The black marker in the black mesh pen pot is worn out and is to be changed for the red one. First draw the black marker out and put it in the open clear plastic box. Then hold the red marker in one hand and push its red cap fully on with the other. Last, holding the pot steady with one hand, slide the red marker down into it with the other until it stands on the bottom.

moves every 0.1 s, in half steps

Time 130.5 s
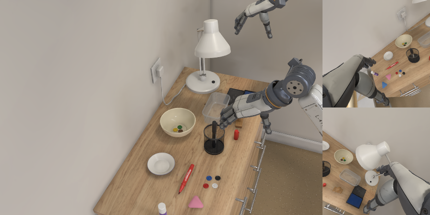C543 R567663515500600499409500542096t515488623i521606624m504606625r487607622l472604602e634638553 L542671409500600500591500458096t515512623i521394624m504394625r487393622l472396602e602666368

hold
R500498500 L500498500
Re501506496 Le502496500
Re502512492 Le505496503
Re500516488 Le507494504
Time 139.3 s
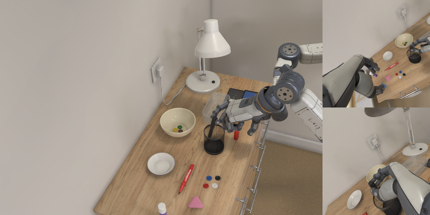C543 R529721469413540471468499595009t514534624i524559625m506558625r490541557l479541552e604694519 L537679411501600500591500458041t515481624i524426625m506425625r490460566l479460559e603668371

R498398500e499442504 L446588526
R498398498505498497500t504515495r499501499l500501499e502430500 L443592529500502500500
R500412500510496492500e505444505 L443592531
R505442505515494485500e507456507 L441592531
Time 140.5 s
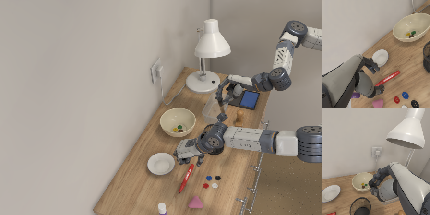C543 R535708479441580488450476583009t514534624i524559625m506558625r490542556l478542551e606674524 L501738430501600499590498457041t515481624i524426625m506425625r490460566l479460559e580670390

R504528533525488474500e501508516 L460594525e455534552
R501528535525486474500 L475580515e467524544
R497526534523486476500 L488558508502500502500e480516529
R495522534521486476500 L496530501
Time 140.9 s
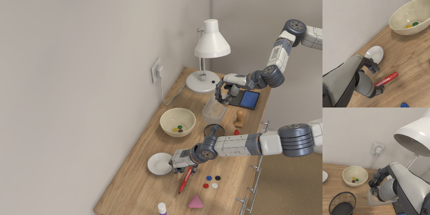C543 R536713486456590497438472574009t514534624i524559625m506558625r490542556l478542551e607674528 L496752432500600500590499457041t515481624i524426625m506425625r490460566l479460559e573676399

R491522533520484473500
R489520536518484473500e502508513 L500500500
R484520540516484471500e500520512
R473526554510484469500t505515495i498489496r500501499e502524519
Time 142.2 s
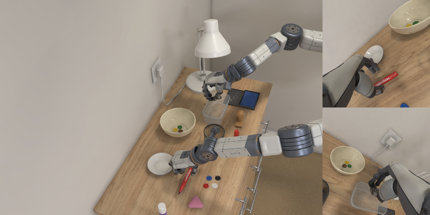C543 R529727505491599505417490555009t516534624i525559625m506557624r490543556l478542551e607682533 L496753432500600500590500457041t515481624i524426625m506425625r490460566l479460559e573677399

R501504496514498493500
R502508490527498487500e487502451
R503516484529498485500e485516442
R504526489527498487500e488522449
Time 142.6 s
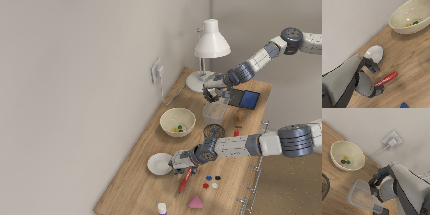C543 R529729504499598520416488553009t516534624i525559625m506557624r490543556l478542551e605683525 L496753432500600500590500457041t515481624i524426625m506425625r490460566l479460559e573677399

R503542495518498491500e496528471
R500556498e496544489
R500560500
R500554500
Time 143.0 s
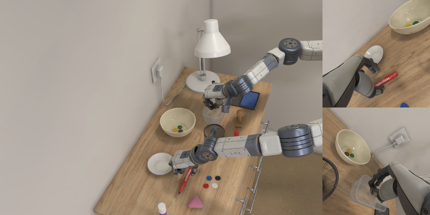C543 R530740503503596527415488551009t516534624i525559625m506557624r490543556l478542551e604691521 L496753432500600500590500457041t515481624i524426625m506425625r490460566l479460559e573676399

R500542500 L500500500
R500530500t502516495m500495498
R500516500
hold
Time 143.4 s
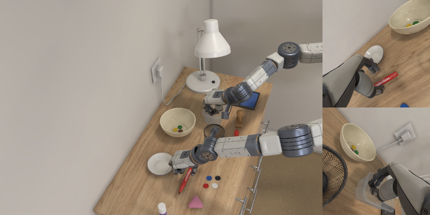C543 R530747503502596527415488551009t515534624i525559625m506557625r490543556l478542551e604694520 L496753432500600500590500457041t515481624i524426625m506425625r490460566l479460559e573677399

Rt503514495i497489496m500495498
Rt503513496m500496499
Rt502509498i498492498m500497499
Rt501503499i500497499m500499499
Rt500499500i501501500m500501500
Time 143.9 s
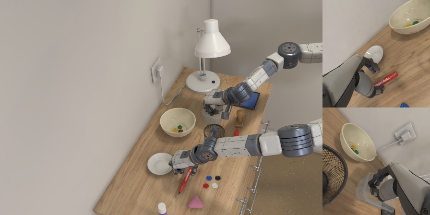C543 R530747503502596527415488551010t515533624i524559626m507557625r490543556l478542551e604694520 L496753432500600500590500457041t515481624i524426625m506425625r490460566l479460559e573677399

Rt500498500i501503500m500504500
Rt500496500i500505500m500506500
Rt500490499i499511499m500512500r500500503l501498502
Rt500492500i499509500r500499503l501497503
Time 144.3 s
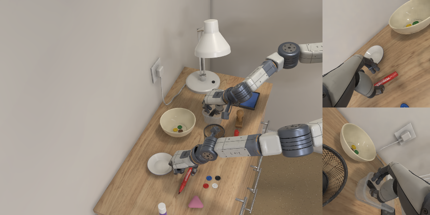C543 R530747503502596527415488551022t515527624i524565625m507564625r490542556l478541551e604694520 L496753432500600500590500457041t515481624i524426625m506425625r490460566l479460559e573677399

Rr500498507l500499504
Rr500499504l500499503
hold
Rr500500502l501500502
R500498500l501500502
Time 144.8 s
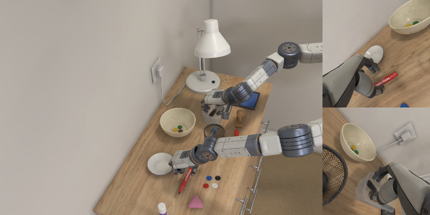C543 R530747503502596527415488551033t515522624i524571626m507570625r490541562l478539556e604694520 L496753432500600500590500457041t515481624i524426625m506425625r490460566l479460559e573677399

R500492500r500500502
R500464500r500500502l500500502
R503438496498498500500
R519434477496488499500l500500502
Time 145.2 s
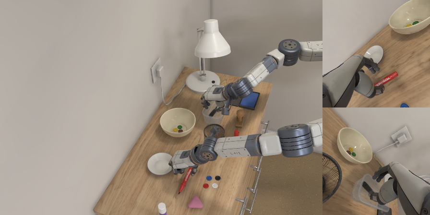C543 R530742503502596527415488551033t515522624i524571626m507570625r490541565l479539558e604690521 L496753432500600500590500457041t515481624i524426625m506425625r490460566l479460559e573677399

R535452456496478497500r500499501
R541472449495468497500
R538490454495464497500
R530498463494462499500e509506538
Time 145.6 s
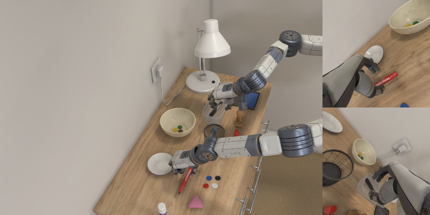C543 R538733493498597523405491531033t515522624i524571626m507570625r490540566l479539560e605686528 L496753432500600500590500457041t515481624i524426625m506425625r490460566l479460559e573677399

R527500469494464499500
R526500473492464500500
R525500474492462500500
R523500476494462501500
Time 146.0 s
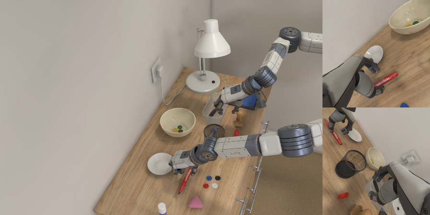C543 R543732487492598517401491504033t515522624i524571626m507570625r490540566l479539560e608687537 L496753432500600500590500457041t515481624i524426625m506425625r490460566l479460559e573677399

R521500476493462503500
R523502478491462502500
R522504480491464502500
R520508484491464504500
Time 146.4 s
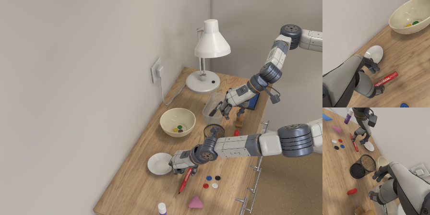C543 R548733481486599508403488477033t515522624i524571626m507570625r490540566l479539560e611689544 L496753432500600500590500457041t515481624i524426625m506425625r490460566l479460559e573677399

R517512485491464504500
R514524491489464504500
R511534496489466504500
R506544501493478503500
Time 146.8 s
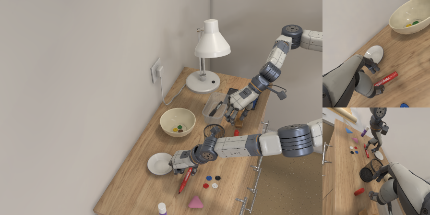C543 R551737479481598497413482453033t515522624i524571626m507570625r490540566l479539560e616694551 L496753432500600500590500457041t515481624i524426625m506425625r490460566l479460559e573677399

R502546500498490502500
R500532500
hold
hold
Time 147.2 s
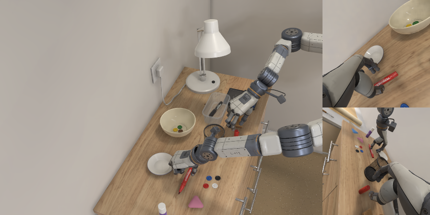C543 R551744479481598495416481450033t515522624i524571626m507570625r490540566l479539560e617698552 L496753432500600500590500457041t515481624i524426625m506425625r490460566l479460559e573676399

R500500500
hold
L500498500
R500498500e500508500 Le502504500
Re498512500 Le504510499
Re498512500 L500498500e505514497
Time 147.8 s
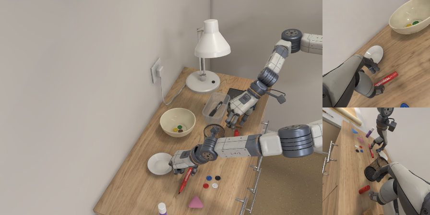C543 R551744479481598495416481450033t515522624i524571626m507570625r490540566l479539560e617700552 L496753432500600500590500457041t515481624i524426625m506425625r490460566l479460559e573678399

Re498510500 Le505514495
R500498500e498514500 Le507518495
Re498516500 Le507522495
Re498518500 Le507524495
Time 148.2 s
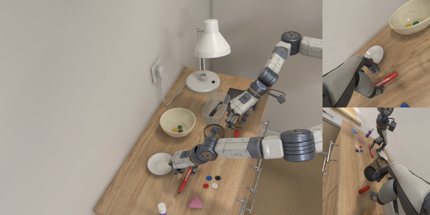C543 R551744479481598495416481450033t515522624i524571626m507570625r490540566l479539560e616703552 L496753432500600500590500457041t515481624i524426625m506425625r490460566l479460559e575681398

Re498516500 L498498500e507524497
Re498516498 Le507524497
R498500500e498516498 Le506524499
Re498516498 Le506522499
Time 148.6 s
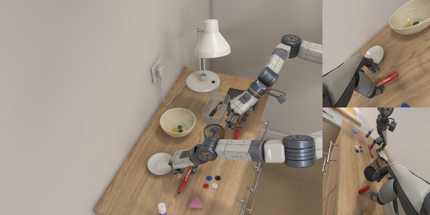C543 R551744479481598495416481450033t515522624i524571626m507570625r490540566l479539560e616706552 L496753432500600500590500457041t515481624i524426625m506425625r490460566l479460559e576687397

R500500500e500514498 L500500500e504518499
Re500510500 Le502514500
hold
hold
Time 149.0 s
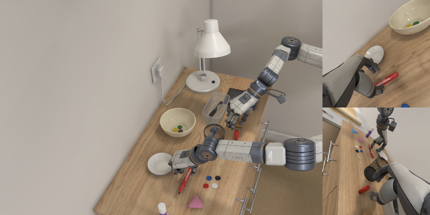C543 R551744479481598495416481450033t515522624i524571626m507570625r490540566l479539560e616708552 L496753432500600500590500457041t515481624i524426625m506425625r490460566l479460559e577690397

hold
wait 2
R500502500 L500502500
Lt500499500i500501500m500501500
L500502498t500495500i500505500m500505500
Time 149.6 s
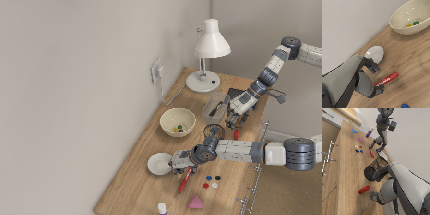C543 R551744479481598495416481450033t515522624i524571626m507570625r490540566l479539560e616708552 L496753432500600500590500457039t515481624i524427625m506426625r490460566l479460559e577689397

L499504494498500500500t500495500
L500504490i500501500m500502500
L500504488t500490498i499504499m500504498r500500498l500500498
L502506488t500496499i500502500m500502499r501500500l500501500
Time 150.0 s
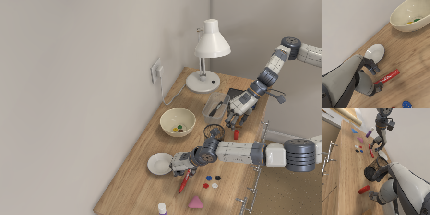C543 R551744479481598495416481450033t515522624i524571626m507570625r490540566l479539560e616708552 L496754430500600500590500457025t515472624i523432625m506431624r490460565l479460558e577690397

L502506490t500492498i500505499m500505499r500500498l500500499
L499508494t500505501i500499501m500499501r500500501l500500501
L499510496l500500501
L501510496
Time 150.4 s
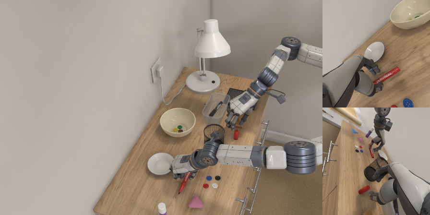C543 R551744479481598495416481450033t515522624i524571626m507570625r490540566l479539560e616708552 L496756429500600500590500457028t515475624i523432626m506431625r490460565l478461559e577691396

L500510498i500499500r500500501
L500512500
L500514500
L500512500
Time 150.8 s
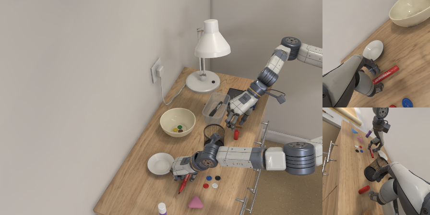C543 R551744479481598495416481450033t515522624i524571626m507570625r490540566l479539560e616708552 L496758429500600499590499457030t515476624i523431626m506431625r490460566l478461559e577692396

L500512500
L500510500
L500512500
L502514500
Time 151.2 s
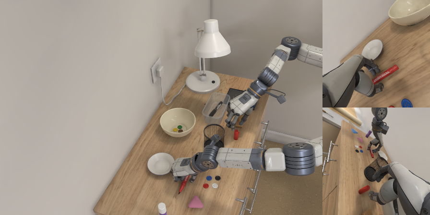C543 R551744479481598495416481450033t515522624i524571626m507570625r490540566l479539560e616708552 L496760429500600500590500457030t515476624i523431625m506431625r490460566l478461559e577693396

L500500500t500499500
L500500498
hold
hold
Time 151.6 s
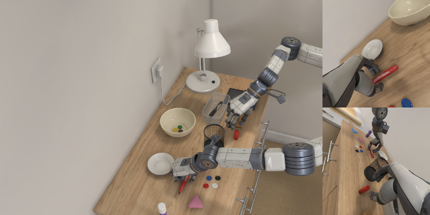C543 R551744479481598495416481450033t515522624i524571626m507570625r490540566l479539560e616708552 L496760429500600500590499457029t515475624i523431625m506431625r490460566l478461559e577693396

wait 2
Lt500490500i500510500m500510500
Lt500496500i500502500m500501500
Lt501490498i499506499m500504499r500500498l501500498
Lt501484495i499508497m500507497r500500497
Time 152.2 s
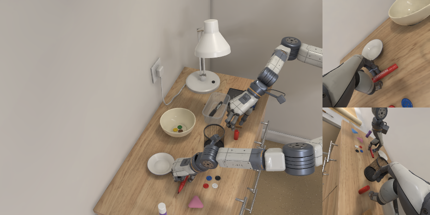C543 R551744479481598495416481450033t515522624i524571626m507570625r490540566l479539560e616708552 L496760429500600500590500457019t515470624i523436626m506435625r490460566l478461559e577693396

Lt501484495i499509497m500509497r500500497l501500497
Li499508498r500500497
Li499507498r500500497l501500497
Lr500500497
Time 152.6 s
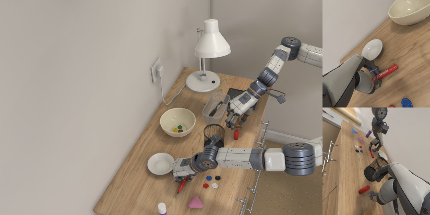C543 R551744479481598495416481450033t515522624i524571626m507570625r490540566l479539560e616708552 L496760429500600499590499457011t515465623i523439625m506438624r490460562l479461556e577693396

Lr500500497l500500498
Li499507498r500500497l500500498
hold
R500506498t500502500i500498500
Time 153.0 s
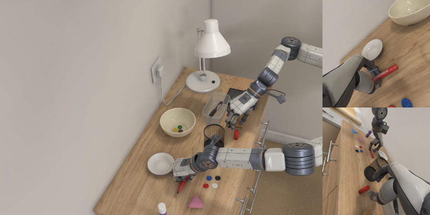C543 R551744479481598495416481450033t515522624i524571626m507570625r490540566l479539560e616708552 L496760429500600499590500457011t515465623i523439625m506438624r491460559l479461553e577693396

R503520496t501508499i499496499m499497500r500501499l500500499 Lt502487496r499499499l500499499
R505532495t500503499i500498499m499500500r500501500
R503538496t501508498i500496499m500496499r500500499l501500498
R500536498t500501500i500500501m500499500r500500501l501500500 Li499508498m499507498r500499499l500499499
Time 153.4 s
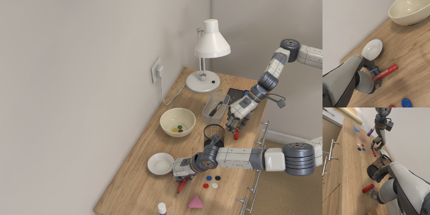C543 R551750478481598495416481450025t515528623i524567625m506569625r490541565l479539559e616712552 L496760429500600499590500457011t516464623i523439625m506438624r490460557l479460552e577693396

R498528500t500506499i500497500m500497499r500500499l500500499
R500520500t499495501i500502500m500501501r500500501l500500501
Lr500498499l500499499
R500502500
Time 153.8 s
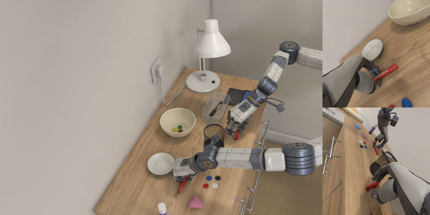C543 R551754478481598495416481450025t515527624i524568625m506568625r490540566l479539559e616714552 L496760429500600499590500457011t516465623i523439625m506439625r490458556l478459551e577693396

Rt500498501
hold
Rt500510500i500491500m500490500
Ri500490500
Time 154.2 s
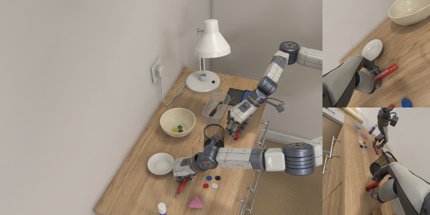C543 R551754478481598495416481450018t515530624i524564625m506563626r490540566l479539559e616714552 L496760429500600499590500457011t516465623i523439625m506439625r490457556l478458550e577693396

Rt500505500i500493501m500495500
Rt500501500i500496500m500497500
Rt501505498i499499499m500497499r500500499
Rt502512496i499496498m500494497r500500497l500500498
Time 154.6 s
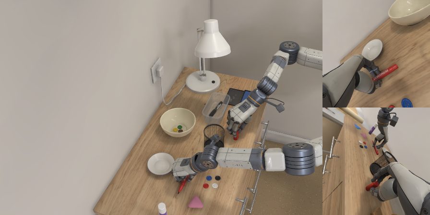C543 R551754478481598495416481450011t515533624i524560625m506559625r490540566l479539559e616714552 L496760429500600499590500457011t516465623i523439625m506439625r490457556l478458550e577693396

Rt502517494i499494497m500493496l501500497
Rt501515495i499493497r500500497
Ri499492497r500500497l501501497
Rm499494498r500500497
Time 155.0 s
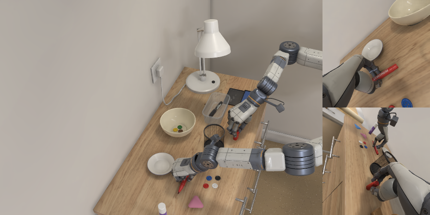C543 R551754478481598495416481450009t515535623i524560625m506558624r490540562l479540555e616714552 L496760429500600499590500457011t516465623i523439625m506439625r490457556l478458550e577693396

Rr500500497l500500498
Ri498492498r500500497l500500498
hold
R500488500t501514495r500501497l500501498 L502488500498502502500
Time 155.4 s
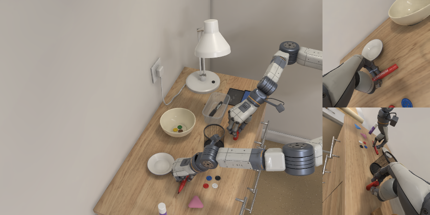C543 R551754478481598495416481450008t515535623i524560625m506557625r490540559l479540553e616714552 L496760429500600499590499457011t516465623i523439625m506439625r490457556l478458550e577693396

R500464500498502498500 L502464500493502503500
R500450500491506496500 L504448501487504505500
R500460500479512494500r499501499l500501499 L510454502475506511500
R498472500473518493500 L514460503469508514500t500487495
